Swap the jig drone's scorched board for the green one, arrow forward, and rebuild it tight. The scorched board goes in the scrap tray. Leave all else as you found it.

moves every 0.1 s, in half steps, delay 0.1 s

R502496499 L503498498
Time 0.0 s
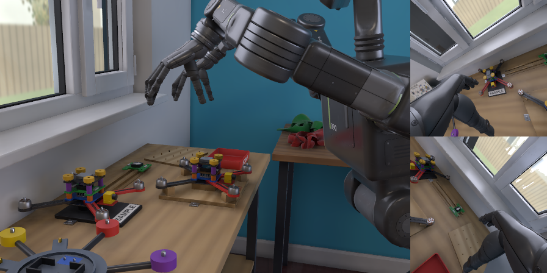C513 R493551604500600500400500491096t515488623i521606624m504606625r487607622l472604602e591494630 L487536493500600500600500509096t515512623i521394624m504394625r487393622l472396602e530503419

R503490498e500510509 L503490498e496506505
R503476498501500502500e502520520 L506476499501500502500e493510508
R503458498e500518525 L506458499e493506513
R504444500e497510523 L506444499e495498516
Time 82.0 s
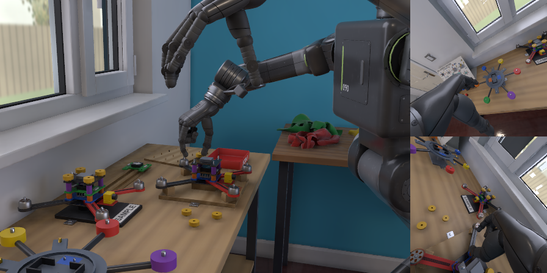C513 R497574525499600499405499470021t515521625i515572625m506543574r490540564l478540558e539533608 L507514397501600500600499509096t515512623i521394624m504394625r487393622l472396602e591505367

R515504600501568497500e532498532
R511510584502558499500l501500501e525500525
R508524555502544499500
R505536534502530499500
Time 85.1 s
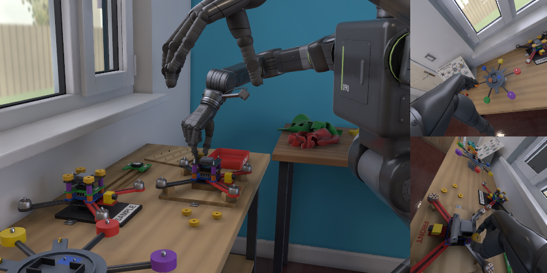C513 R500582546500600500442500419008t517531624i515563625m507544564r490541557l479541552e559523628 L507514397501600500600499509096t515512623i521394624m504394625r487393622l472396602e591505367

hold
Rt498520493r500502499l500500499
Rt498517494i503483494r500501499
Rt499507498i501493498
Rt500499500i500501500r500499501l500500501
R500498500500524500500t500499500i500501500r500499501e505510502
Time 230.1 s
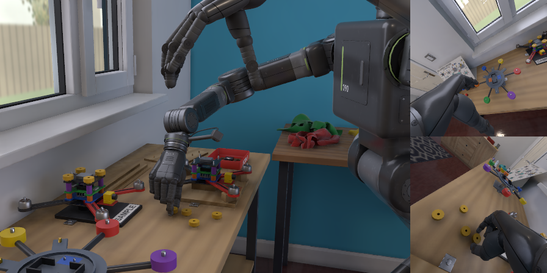C513 R485603496500600500475500403013t515527624i515568625m506543575r490540566l479539560e527537585 L507514397501600500600499509096t515512623i521394624m504394625r487393622l472396602e591505367

Ri500496500
Rt500504500i500496500
Rt500499500i500499500
Rt500505498i500494498m500500499r500500499l500500499
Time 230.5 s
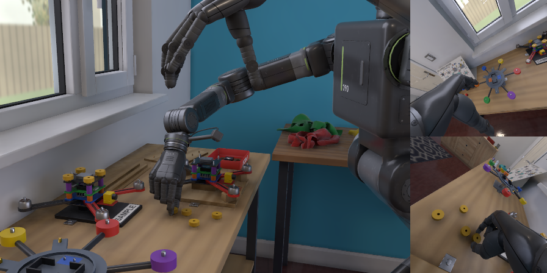C513 R485603496500600500475500403010t515529625i515565626m506543575r490540566l479539560e527537585 L507514397501600500600499509096t515512623i521394624m504394625r487393622l472396602e591505367

Rt501511497i502489497m500500497r500500497l500500497
Rt501516495i502486495
R501488502t501515496m500500497r500500497l501500497e496488500
R501468502i502486496m500500497r500500497
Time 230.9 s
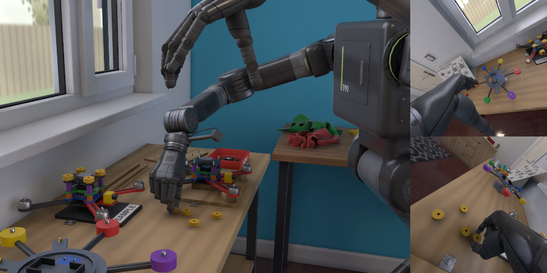C513 R485603496500600500475500403008t515530624i515563625m506544571r491540563l479539557e527537585 L507514397501600500600499509096t515512623i521394624m504394625r487393622l472396602e591505367

R501440506500488500500m500500497l501500498
R507416512500468500500m500500497r499500497l500500498
R511402531500446500500m500500497l500500498
R519406558500432500500m500500497r500500497l500500498
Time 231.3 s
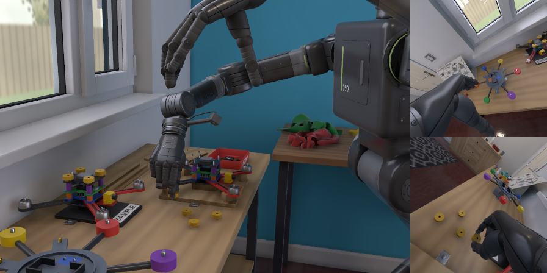C513 R486588498500600500494500400008t515531624i516563625m507544567r490540560l479539554e526531587 L507514396501600500600499509096t515512623i521394624m504394625r487393622l472396602e591505367

R528424585499424498500
R533444603499420498500m500500497r500501498l500501498
R535460607499422498500e512480533
R533470603502426499500e509476527
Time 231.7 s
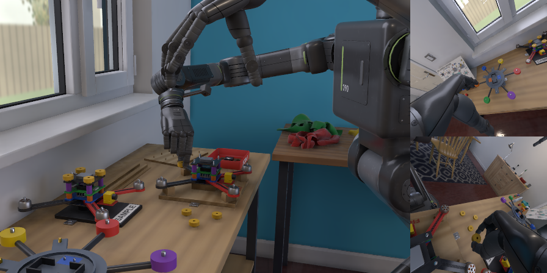C513 R491576516499600499545500411008t515531624i516563625m507544564r490540557l479540552e528526594 L507514397501600500600499509096t515512623i521394624m504394625r487393622l472396602e591505367

R530484589502438499500t502514496m500501499r500501499l500501499
R524496574501450497500
R518506552501464497500
R511514531502476499500r499502499l500501500
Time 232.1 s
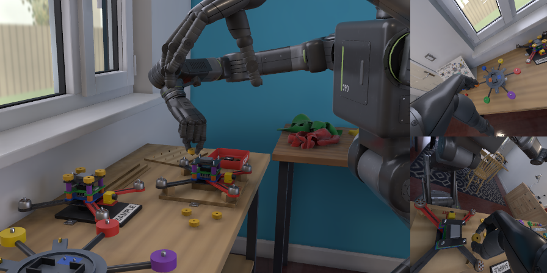C513 R496575531500600499573499432008t515530624i516563625m507545563r490541556l478541551e530525598 L507514397501600500600499509096t515512623i521394624m504394625r487393622l472396602e591505367

R505514513502488499500
R503510505
hold
hold
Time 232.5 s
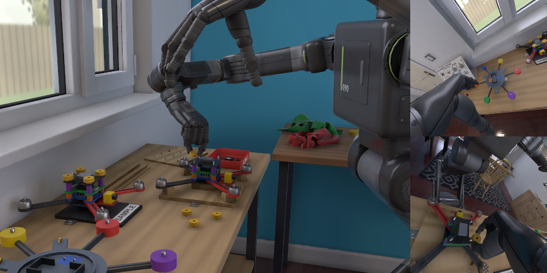C513 R497577532500600500577500436008t515530624i516563625m507545563r490543556l478542551e530525598 L507514397501600500600499509096t515512623i521394624m504394625r487393622l472396602e591505367

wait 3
R502500503
R502504503
R502508503
R503508501
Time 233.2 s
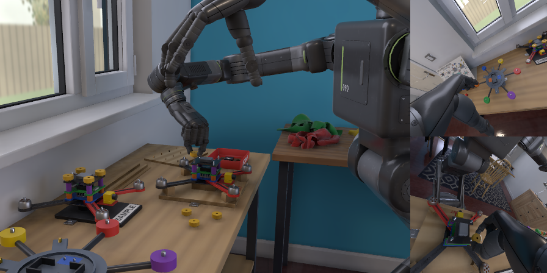C513 R497578533500600500577500436008t515530624i516563625m507545563r490543556l478542551e530526598 L507514397501600500600499509096t515512623i521394624m504394625r487393622l472396602e591505367

R503508501
R503508501
R501508502
R501508502
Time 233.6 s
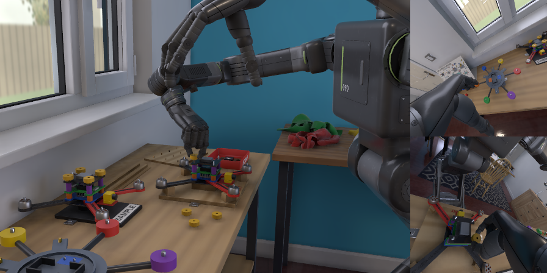C513 R497580532501600500577500436008t515530624i516563625m507545563r490543556l478542551e530527598 L507514397501600500600499509096t515512623i521394624m504394625r487393622l472396602e591505367

R501508502501506502500
R504504502501544502500
R501500502499588503500e547498570
R502500503498614501500
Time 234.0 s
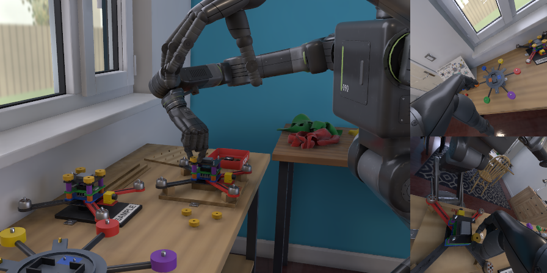C513 R497581532500600501570501429009t516530624i516563625m507545563r490543556l478542551e531528600 L507514396501600500600499509096t515512623i521394624m504394625r487393622l472396602e591505367

R502500503498612501500
R501498502497576499500
hold
hold
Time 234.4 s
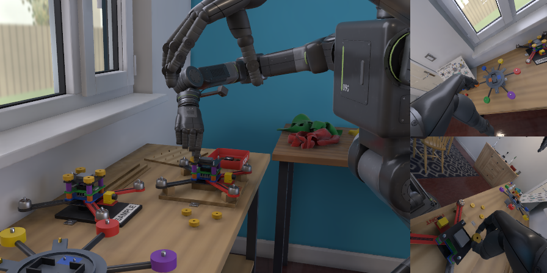C513 R497581532500600500507500400008t515530624i516563625m507545563r490543556l478542551e543527614 L507514397500600500600499509096t515512623i521394624m504394625r487393622l472396602e591505367

hold
hold
R501500502500502500500t501507498i500493498
R501500502500496500500t499500500i500499500
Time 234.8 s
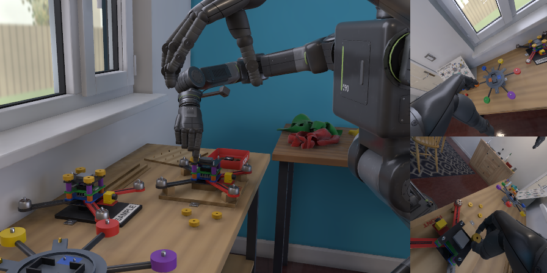C513 R497581532500600499506499400009t515530624i516563625m507545563r490543556l478542551e543527614 L507514397501600500600499509096t515512623i521394624m504394625r487393622l472396602e591505367

R501500502501460502500t500499500i500501500e477498476
R501500506501424502500t500498500i500501500
R506500522500426500500t500498500i500501500
R506500536500450500500t500498500i501501500
